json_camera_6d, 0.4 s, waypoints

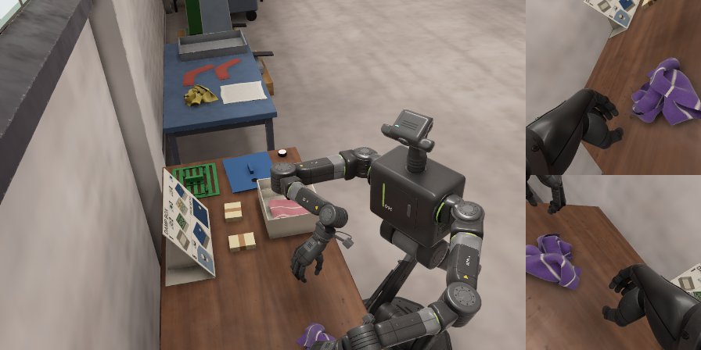R 157 333 1556, 8 81 58, -87 34 -36, 36, tips 15 22 124, 21 73 125, 4 72 125, -13 73 122, -28 75 109. L 171 552 1329, 0 86 51, 87 25 -43, 24, tips 15 -28 124, 21 -67 125, 4 -67 125, -13 -67 122, -27 -69 109. Base. Camera 1356, -7 -81 -58
{"right": {"position": [0.157, 0.333, 1.556], "rotation": [0.486, 0.475, -0.734, -0.871, 0.339, -0.357], "gripper": 0.036, "thumb": [0.015, 0.022, 0.124], "index": [0.021, 0.073, 0.125], "middle": [0.004, 0.072, 0.125], "ring": [-0.013, 0.073, 0.122], "little": [-0.028, 0.075, 0.109]}, "left": {"position": [0.171, 0.552, 1.329], "rotation": [0.498, -0.440, 0.747, 0.867, 0.251, -0.430], "gripper": 0.024, "thumb": [0.015, -0.028, 0.124], "index": [0.021, -0.067, 0.125], "middle": [0.004, -0.067, 0.125], "ring": [-0.013, -0.067, 0.122], "little": [-0.027, -0.069, 0.109]}, "base": [0.000, 0.000, 0.000]}

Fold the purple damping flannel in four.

{"right": {"position": [0.158, 0.333, 1.556], "rotation": [0.493, 0.472, -0.731, -0.866, 0.342, -0.364], "gripper": 0.036, "thumb": [0.015, 0.022, 0.124], "index": [0.021, 0.073, 0.125], "middle": [0.004, 0.073, 0.125], "ring": [-0.013, 0.072, 0.122], "little": [-0.029, 0.074, 0.110]}, "left": {"position": [0.135, 0.592, 1.381], "rotation": [0.740, -0.242, 0.628, 0.666, 0.394, -0.633], "gripper": 0.024, "thumb": [0.015, -0.027, 0.124], "index": [0.021, -0.066, 0.125], "middle": [0.004, -0.067, 0.126], "ring": [-0.013, -0.067, 0.122], "little": [-0.027, -0.070, 0.109]}, "base": [0.000, 0.000, 0.000]}
